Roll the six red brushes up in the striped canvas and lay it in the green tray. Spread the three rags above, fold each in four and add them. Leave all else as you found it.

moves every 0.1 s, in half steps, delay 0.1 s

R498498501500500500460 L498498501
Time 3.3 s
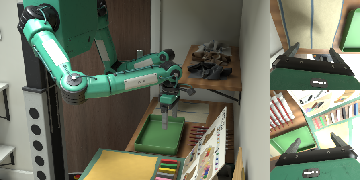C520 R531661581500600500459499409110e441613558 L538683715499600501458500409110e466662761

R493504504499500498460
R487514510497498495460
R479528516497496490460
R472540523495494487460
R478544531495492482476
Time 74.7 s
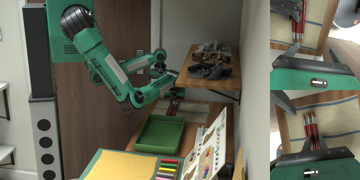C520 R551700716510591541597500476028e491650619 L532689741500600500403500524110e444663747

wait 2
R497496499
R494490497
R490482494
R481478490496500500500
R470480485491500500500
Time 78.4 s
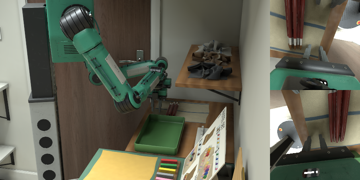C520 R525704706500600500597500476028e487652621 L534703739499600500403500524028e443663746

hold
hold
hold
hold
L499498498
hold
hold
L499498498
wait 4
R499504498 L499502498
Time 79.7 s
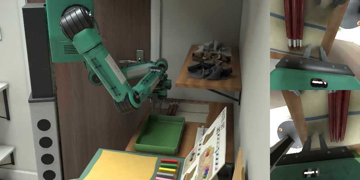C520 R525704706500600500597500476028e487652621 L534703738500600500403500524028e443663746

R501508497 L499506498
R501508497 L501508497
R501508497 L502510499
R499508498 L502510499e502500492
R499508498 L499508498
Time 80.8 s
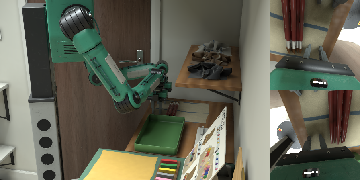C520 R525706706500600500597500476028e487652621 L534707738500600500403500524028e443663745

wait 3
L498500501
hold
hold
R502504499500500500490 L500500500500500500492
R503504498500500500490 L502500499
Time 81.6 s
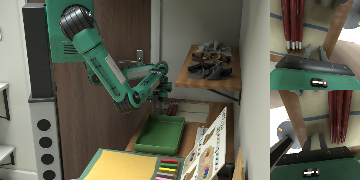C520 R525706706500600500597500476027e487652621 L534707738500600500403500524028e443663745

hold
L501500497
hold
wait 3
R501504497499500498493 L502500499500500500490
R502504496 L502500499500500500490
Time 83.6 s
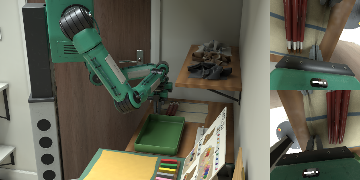C520 R526706706500600500597500476003e487652622 L535707738500600500403500524002e444663745

hold
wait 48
R501500497 L500494500
R502494496 L503490498
R505486497 L507482496
R507478496 L507476496
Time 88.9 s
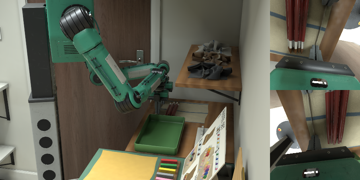C520 R527705706500600500597500476002e488652621 L536706738499600500403500524002e445663745

R511476496 L510476497
R513476495501500502500 L511478496501500502500
R515480494500500504500 L515480494502500503500
R516482496500500504500 L515482494502500503500
R518484495500500504500 L518482495500500504500
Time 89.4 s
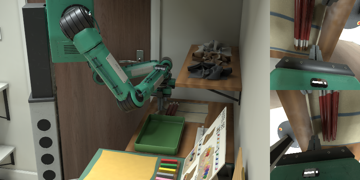C520 R531700705498600500597502476002e491650621 L540701737498600501403498524002e450661745

R518484495502500503500 L519484494500500504500
R519488494503500505500 L519488494501500506500
R519492494502500508500 L519490494504500507500
R521494493502500508500 L519494494502500508500
R521494493502500508500 L519496494502500508500
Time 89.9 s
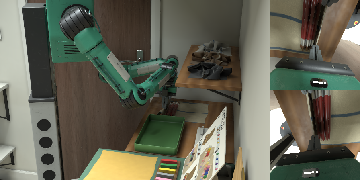C520 R537698703492600502597508476002e494648622 L546698735491600502403491524002e459658744

R521496493501500506500 L522496494501500506500
R520498495501500506500 L522496494501500506500
R520500495502500508500 L521498493501500506500
R519498494502500508500 L519498494501500506500
R516496496 L516498496503500505500
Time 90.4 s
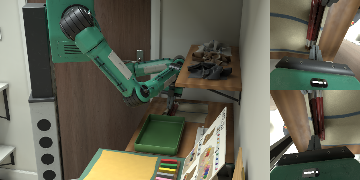C520 R543697702485599503596516477002e498645623 L552698734485599503404485524002e468654742

R511498496501500502500 L511496496502500503500
R503500498501500502500 L503498498
R499498498
hold
hold
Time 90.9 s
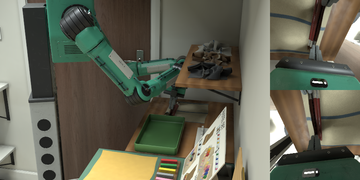C520 R544697701483599504596517477002e498644624 L553698733483599504404483524002e471653742

hold
hold
hold
hold
hold
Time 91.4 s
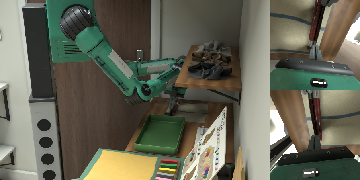C520 R544697701483599504596517477002e498644624 L553698733483599504404483524002e471653742

hold
hold
hold
hold
R502500499 L502498499501500502500
R505500497501500502500 L505500497
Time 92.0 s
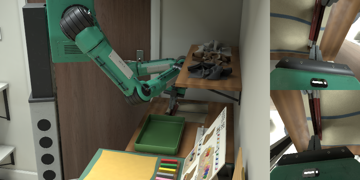C520 R544697701483599504596517477002e499644624 L553698733483598504404482524002e471652742

R510500497502500503500 L510502497502500503500
R511502496500502504500 L511502496
R513502495500500504500 L513500495500500504500
R513502495 L513502495500500504500
R513502495502500503500 L513502495
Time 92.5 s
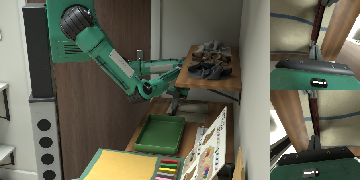C520 R548698700480598504595521477002e500643625 L557699733479598505405479523002e476649741

R513504495 L513502495502500503500
R513504495500500504500 L513502495
R512504498500500504500 L514502497502500503500
R512504498502500503500 L512506498500500504500
R510506497503500505500 L511506496501500506500
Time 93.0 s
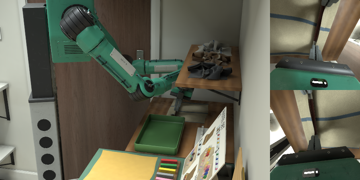C520 R552700699476597505594525477002e503641627 L561700732476597506406475523002e482645740

R510506497501500506500 L509506495501500506500
R510506497501500506500 L511506496502500503500
R511506496 L510508497502500503500
R509508495502500503500 L510508497501500506500
R507510496502500503500 L508510498
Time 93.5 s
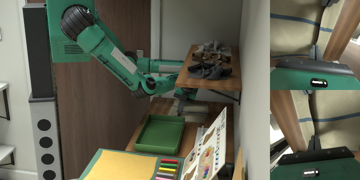C520 R555702699471596507593530477002e505638630 L564703731470595507408469523002e488640738

R507512496 L508510498
R506510499 L503508498
R503506498 L503504498
hold
hold
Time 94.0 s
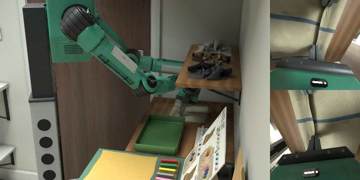C520 R557704698470595508592531477002e505637631 L566705730470595507408469523002e491637737

hold
hold
hold
L496500500
hold
hold
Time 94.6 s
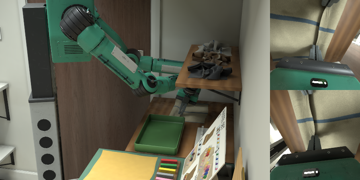C520 R557704698470595508592531477002e505637631 L566705730470595507408469523002e491637737

hold
hold
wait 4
R499500498498500501512 L500496500500500500512
R503498498 L503494498
hold
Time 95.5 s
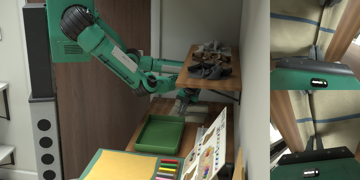C520 R557704698469595507592531477014e506637632 L566705730470595507408469523014e492636737

hold
R496496498
hold
hold
hold
R500492500499500494500 L500490500499500494500
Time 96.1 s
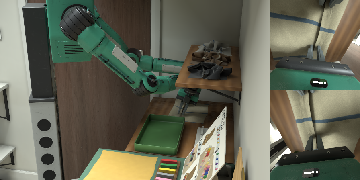C520 R558704698470595507592531477014e506637632 L566705730470595507408469523014e492636737

R500482500497500486500 L500482500498500488500
R497476499495500480500 L496476500495500480500
R494472501494500473500 L492472502494500473500e450544505
R491476500493500472500 L490476503492500470500
R489482501492500470500 L488482502492500470500
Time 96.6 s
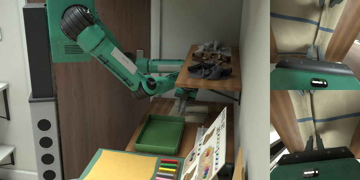C520 R557699698486599503596514476014e503640625 L566700730486599504404485524014e480647739

R487486501492500470500 L486486503492500470500
R486486503492500470500 L486486503492500470500
R488486502493500476500e496506484 L488488502493500476500
R489490501496500481500e500502488 L489490501495500482500
R494494501
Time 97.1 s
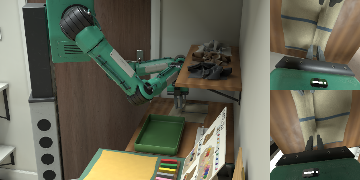C520 R554696699511599497596489476014e501643620 L563697731511599497404511524014e465656741

hold
R497498499500500500500
R497500499
R497500499499500498540 L496498500501500497540
R491498500497500490540 L491496500498500488540
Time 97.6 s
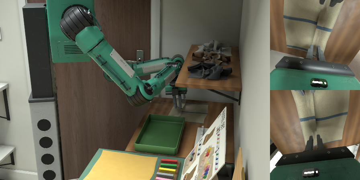C520 R554696699514599497596486476014e501643620 L563696731513599496404513524014e464656741

R486496503495500480540 L486496503495500480540
R483496503492500474529 L481496504494500473527
R483496503491500473500 L481496504494500473500
R483496503494500473500 L481498504492500474500
R486496503495500475500 L484496504493500476500
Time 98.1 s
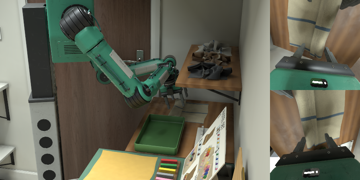C520 R551695700532594491592466478070e498645618 L560696732532594492408533523070e450662743

R489496501496500484500 L490496503496500484500e466510497
Le489502493
hold
hold
hold
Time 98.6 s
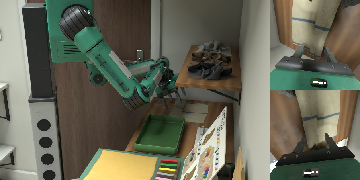C520 R549695700541591489588458478070e497646618 L558695732541591489412542522070e445663743

L497498499
hold
hold
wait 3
R500502500501500506508 L499502498503500505508
R502506499505500513500 L501506497504500511500
